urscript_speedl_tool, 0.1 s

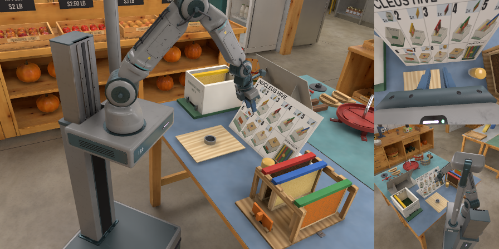R 322 675 1211, 38 91 20, 45 0 -89, 30. Base. Camera 1668, 3 54 84, 100 -5 0

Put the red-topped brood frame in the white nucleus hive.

speedl(in_tool([-0.038, 0.241, -0.007, 0.00, 0.00, 0.00]), a=5)
rq_move(186)
set_base([0.000, 0.000, 0.00])
